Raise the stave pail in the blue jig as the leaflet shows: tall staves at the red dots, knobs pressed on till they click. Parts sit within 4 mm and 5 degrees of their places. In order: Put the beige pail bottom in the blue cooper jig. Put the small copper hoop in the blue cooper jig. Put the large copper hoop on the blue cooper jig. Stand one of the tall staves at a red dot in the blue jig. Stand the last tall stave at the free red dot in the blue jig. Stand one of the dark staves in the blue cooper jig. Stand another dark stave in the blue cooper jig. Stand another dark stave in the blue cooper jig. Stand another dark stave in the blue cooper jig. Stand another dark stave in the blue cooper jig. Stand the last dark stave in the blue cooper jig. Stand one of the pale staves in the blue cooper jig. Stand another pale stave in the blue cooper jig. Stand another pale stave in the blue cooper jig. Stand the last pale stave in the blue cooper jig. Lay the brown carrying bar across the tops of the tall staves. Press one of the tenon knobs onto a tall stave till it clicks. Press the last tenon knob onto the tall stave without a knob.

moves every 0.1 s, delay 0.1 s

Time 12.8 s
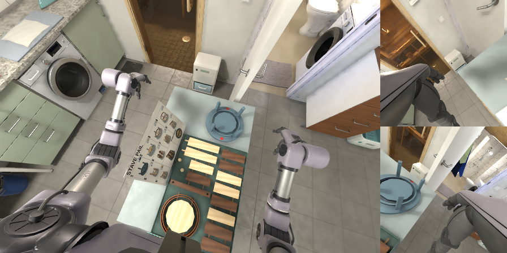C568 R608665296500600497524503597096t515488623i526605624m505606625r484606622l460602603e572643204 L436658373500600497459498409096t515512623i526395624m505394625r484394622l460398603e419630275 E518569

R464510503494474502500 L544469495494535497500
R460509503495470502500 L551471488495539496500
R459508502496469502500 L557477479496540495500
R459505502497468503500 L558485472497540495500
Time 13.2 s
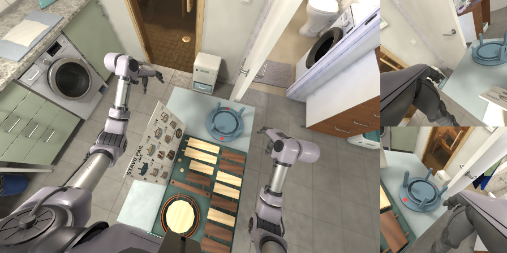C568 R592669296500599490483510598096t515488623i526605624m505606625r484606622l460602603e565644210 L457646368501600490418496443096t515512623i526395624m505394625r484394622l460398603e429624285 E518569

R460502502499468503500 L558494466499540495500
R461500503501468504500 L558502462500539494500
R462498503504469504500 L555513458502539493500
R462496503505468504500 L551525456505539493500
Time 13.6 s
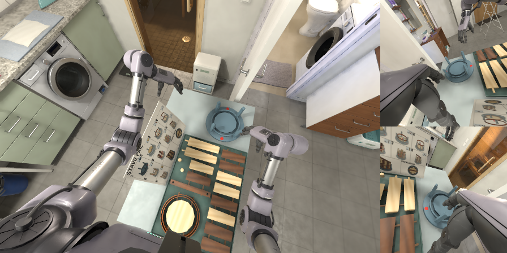C568 R575669298501600492440507580096t515488623i526605624m505606625r484606622l460602603e559644216 L481647352503599491400503497096t515512623i526395624m505394625r484394622l460398603e444625284 E518569

R465496502506471504500 L537538459509536492500
R469495502507473504500 L523548465513534491500
R477496502506480503500 L510544476513526492500
R487497501503488502500 L503531487510515495500
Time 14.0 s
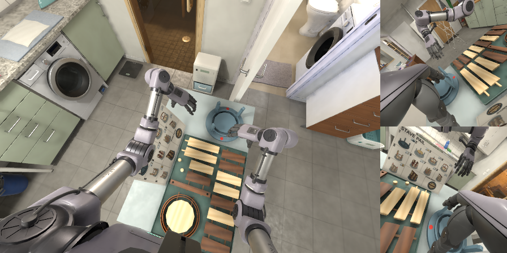C568 R562667299498600501415498552096t515488623i526605624m505606625r484606622l460602603e553643220 L492664339513599504411510544096t515512623i526395624m505394625r484394622l460398603e451633274 E518569

R494498501501495501500 L500515496505506498500
hold
L500501500500501500500
hold
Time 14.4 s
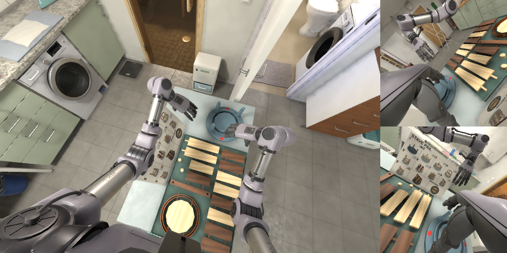C568 R561667299497600502412497548096t515488623i526605624m505606625r484606622l460602603e552643221 L492668338515599507414509550096t515512623i526395624m505394625r484394622l460398603e451634272 E518569

hold
Lt504500500i500497499m500496500r500497499l500501500
Lt516492501i501493497m500491498r499486495l502509504
Lt517482502i501494497m500491498r499486494l502511505
Lt513469503i501494498m500494499r499488495l502511504
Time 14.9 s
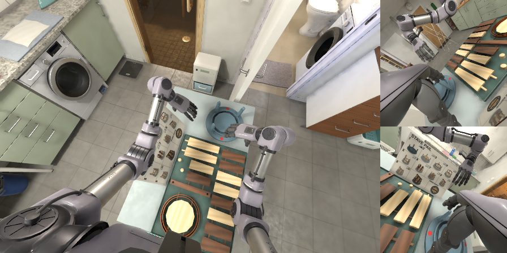C568 R561667299497600502413497548096t515488623i526605624m505606625r484606622l460602603e552643221 L492668338515599507414510550096t525507624i526391623m505388624r483385619l461403606e451634272 E518569

Lt505467500i501494497l503512503
Lt502465495l503512503
Lt501466491i501491495l503512502
Lt500468487i501490495l503512501
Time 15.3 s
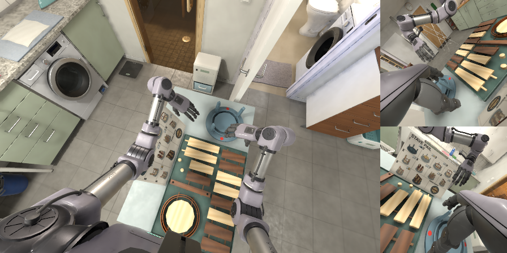C568 R561667299497600502413497548096t515488623i526605624m505606625r484606622l460602603e552643221 L492668338515599507414510550068t534467623i527385620m505384624r482377615l465418610e451634272 E518569

Lt499470482i501490494l503512500
Lt499473479i501493495l503512500
Lt499478479i501495496l502512499
Lt499484482i501495496l502512498
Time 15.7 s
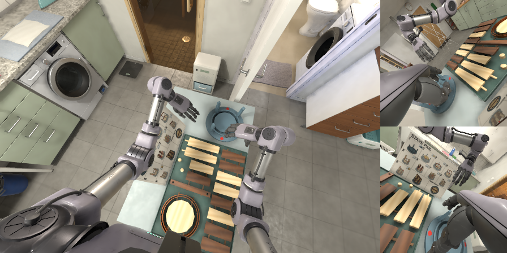C568 R561667299497600502413497548096t515488623i526605624m505606625r484606622l460602603e552643221 L492668338515599507414510550035t533429602i528375614m505384624r482377615l468434611e451634272 E518569

Ll502512497
Rt512505501i501508496m500509498r499509497l501495503 Li501495496l502511497
Rt516511502i501506498m500511498r499514495l502490505 Li501495496l502511496
Rt517525502i501506497m500510498r499514494l502489505 Li501495496l502511495
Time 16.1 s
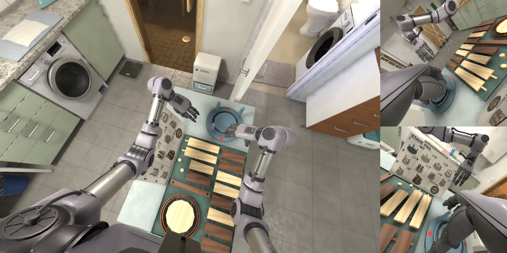C568 R561667299497600502413497548096t522491624i526608623m505611624r483611620l461599605e552643221 L492668338515599507414510550024t532417588i528373613m505384624r482377615l471449607e451634272 E518569

Rt508531502i501506497m500506499r499513493l503488504 Li501495496l502510495
Rt503534498i501508496r499511494l503488504 Ll502510494
Rt501535493i501511494l503488503 Ll502509494
Rt500534489i501510494m500501500l503488502 Ll502509493
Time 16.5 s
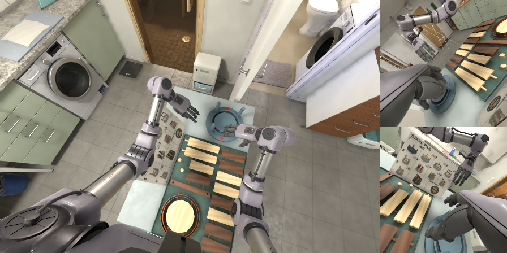C568 R561667299497600502413497548076t533527625i527617619m505619623r482628612l464584611e552643221 L492668338515599507414510550026t532417588i529369610m505384624r482377615l474463600e451634272 E518569

Rt500531485i501508495l503488501 Ll502508493
Rt499528481i501508495l503488501 Ll501506494
Rt499525478l503488500 Ll501504495
Rt499521478l503488499 Ll500502496
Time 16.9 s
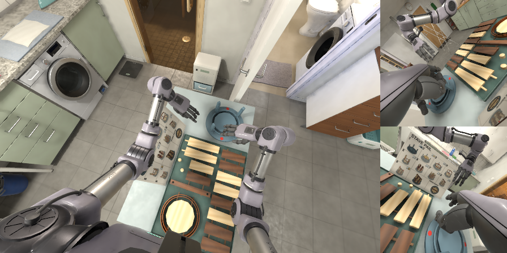C568 R561667299497600502413497548043t533566606i528628612m505620623r482630611l467569613e552643221 L492668338515599507414510550026t532417587i529369610m505384624r482377615l476472592e451634272 E518569

Ri500503498l503488499 Ll500501497
Rl502488498 Ll500501497
Rt500502497l502488497 Ll500501497 E498500
Ri500499500l502488497 Ll500501497 E482500
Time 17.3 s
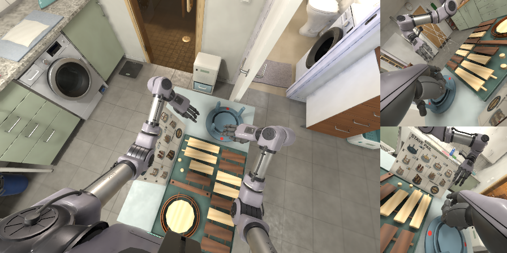C568 R561667299497600502413497548028t532583588i529631610m505620623r482630611l471552611e552643221 L492668338515599507414510550026t532417587i529369610m505384624r482377615l476474588e451634272 E518569

Ri500499500l502490496 Ll500501497 E456500
Ll500500497 E435500
Rl500499499 Ll500500497 E432500
Rt500500501l501497498 Ll500500497 E452500
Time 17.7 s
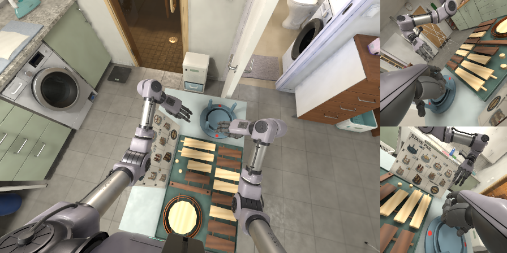C568 R549667309497600501405497532027t532583587i529630610m505620623r482630611l473540606e555643230 L474668334514599510406510534026t532417587i529369610m505384624r482377615l476475583e446634263 E507569

Ri500500501 Ll500500496
Ll500500496
Rt500500499l501497498 Ll500500496
Ll500500496
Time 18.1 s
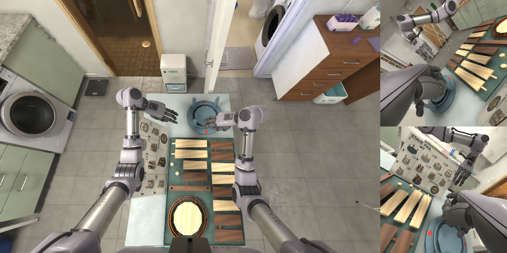C568 R540667314497600501402497520027t533583588i529630611m505620623r482630611l474538605e555643237 L463668330512599511403510522026t532417587i529369610m505384624r482377615l476475578e443634256 E500569

Rl500498498 Ll500500496
Ri500501499l500499498 Ll500500496
Rl500499498 Ll500500496
Rl500498497 Ll500499497 B496500501
Ri500503498l501497497 Ll500499497 B488499503
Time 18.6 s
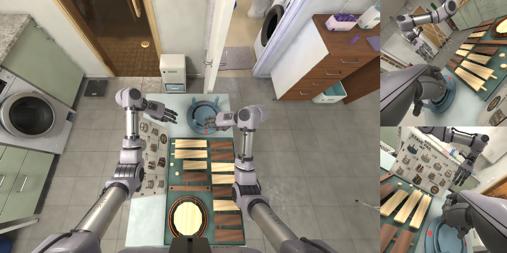C568 R540666315497600501402497520026t532583587i528628612m505620623r482630611l474534601e555643237 L462668331512599511403510522026t532417587i529369610m505384624r482377615l476475571e443634255 E500569

Rl501497496 Ll500499497 B479498505
Ri500502498l501497496 Ll500499497 B470497507
Ri500499500 Ll500499497 B462497508
Rl500498496 Ll500499497 B455496510
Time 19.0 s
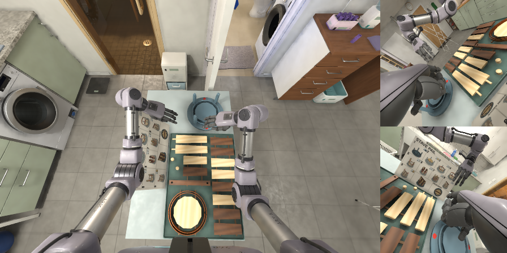C568 R540666315497600501402497520027t532583587i529630610m505620623r482630611l475530596e555643237 L462668330512599511403510522026t532417587i529369610m505384624r482377615l475473568e443634255 E500569

Rl500498496 Ll500499497 B449495512
Rl500498496 Ll500499497 B443494514
Ri500500501l500498496 Ll500498497 B438494515
Rl500498496 Ll500498497 B433494515
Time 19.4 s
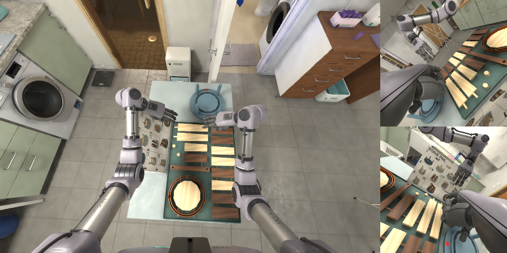C568 R540666315497600501402497520027t532583587i529630610m505620623r482630611l476528591e555643237 L462668330512599511403510522026t532417587i529369610m505384624r482377615l475472564e443634255 E500569

Rl500498496 Ll500498497 B430494516
Rl500499496 L500500499l500498497 B428493517
Rl500499496 Ll500498497 B428493517
Ri500501499l500499496 Ll500498497 B427493517
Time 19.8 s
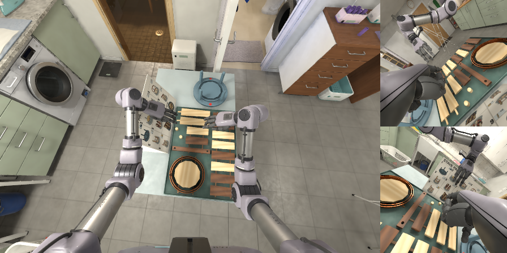C568 R540666315497600501402497520027t532583587i529630611m505620623r482630611l476526585e555643237 L462668331512599512403510522026t532417587i529369610m505384624r482377615l474469560e443634255 E500569

Rl500499496 Ll500498498 B429493516
Rl500499496 Ll499498498 B432493516
Ri500503498l500500497 Ll499498498 B435493515
Rl500500497 Ll499498498 B439494515
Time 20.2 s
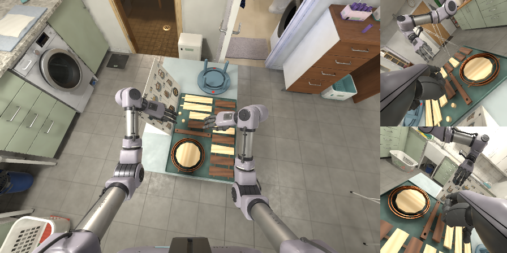C568 R540667314497600501402497520026t532583587i529629612m505620623r482630611l476525580e555643237 L462668330512599511403510522026t532417587i529369610m505384624r482377615l474466557e443634256 E500569

Ri500502498l500500497 Ll499498498 B444495513
Ri500499500l500500497 B451496511
Rl500500497 B458496510
Rl500500497 B465497508
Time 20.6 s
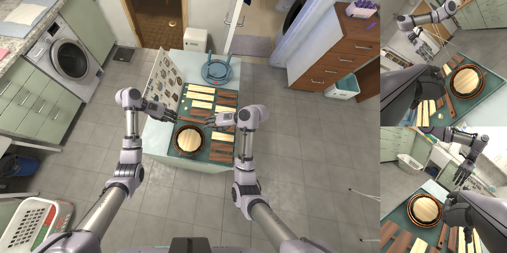C568 R540667314497600500402497520027t532583587i529630610m505620623r482630611l476525576e555643237 L462668330512599511403510522026t532417587i529369610m505384624r482377615l473464555e443634256 E500569

Rl500500497 B473498507
Ri500500501l500501497 B481498504
Rl500501497 B491499502
Rl500501497
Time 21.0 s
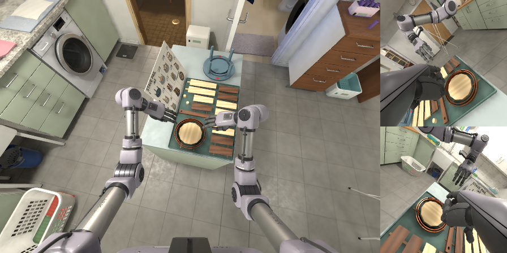C568 R540667314497600501402497520027t532583587i529630610m505620623r482630611l476526572e555643238 L462668330512599511403510522026t532417587i529369610m505384624r482377615l473464555e443634256 E500569

Rl500501497
Rl500501497
Ri500501499l500501497
Rl500501497
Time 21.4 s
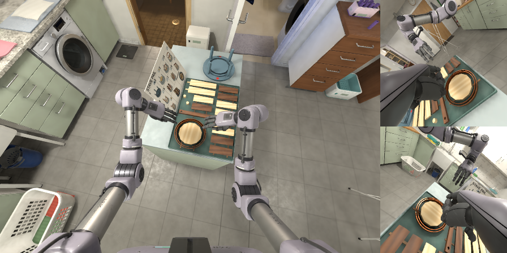C568 R540667314497600501402497520027t532583587i529629611m505620623r482630611l475527568e555643237 L462668330512599511403510522026t532417587i529369610m505384624r482377615l473464555e443634256 E500569

Rl500501497
Ri500503498l500501497
Rl500501497
Ri500502498l500502497
Ri500499500l500502497
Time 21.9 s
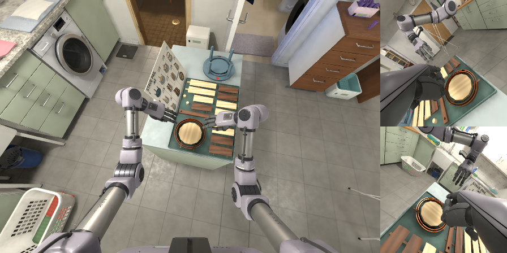C568 R540667314497600501402497520027t532583587i529631610m505620623r482630611l475528564e555643237 L462668330512599511403510522026t532417587i529369610m505384624r482377615l473464555e443634256 E500569

R500501500l500502497 L500501500
R500506500l500502497e500506500 L500506500e500506500
R500514500l500502497e500514500 L500514500e500514500
R500521499i500500501l500502497e500521500 L500521500e500521500
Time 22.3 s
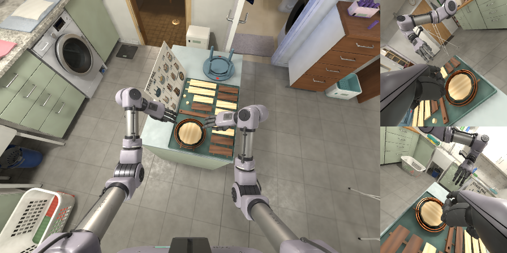C568 R540667315497600501402497520027t532583587i529630610m505620623r482630611l474531560e555644237 L462668330512599511403509522026t532417587i529369610m505384624r482377615l473464555e443635255 E500569

R500525500l500502498e500523499 L500525500e500523500
R500526500l499502498e500523499 L500526500e500523499
R500522500l499502498e500521500 L500522500e500522499
R500517500l499502498e500521501 L500516500e500521500
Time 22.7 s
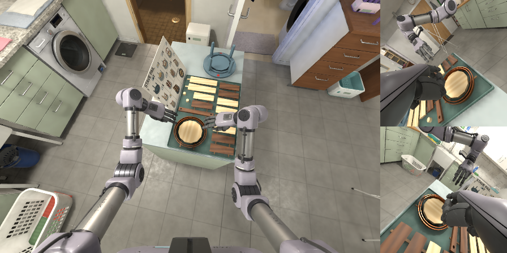C568 R540668314497600500402497520027t532583587i529630611m505620623r482630611l474534557e555644237 L462669330512599511403510522026t532417587i529369610m505384624r482377615l473464555e443635255 E500569

Ri500501499l499502498e500513502 L500508500e500513501
hold
hold
Ri500503498
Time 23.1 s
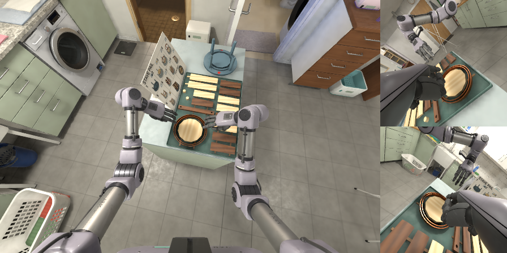C568 R540666315497600501402497520026t532583587i528628612m505620623r482630611l473536554e555643237 L462667330512599511403510522026t532417587i529369610m505384624r482377615l473464555e443634256 E500569

hold
R500502500i500502498 L500502500
R500510501i500499500 L500509502
R499522502 L501521504499500500500
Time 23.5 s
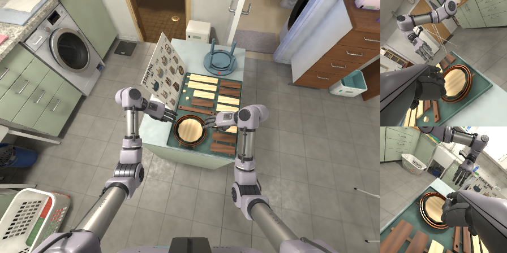C568 R540667315497600501402497520027t532583587i529631610m505620623r482630611l473536554e555643237 L462668330512599511403509522026t532417587i529369610m505384624r482377615l473464555e443634256 E500569

R499543503 L501543504497500500500
R500558502499500501500 L500558503496500500500
R500552499t500500501i500500501 L499551500
R501532498 L499530499499500501500
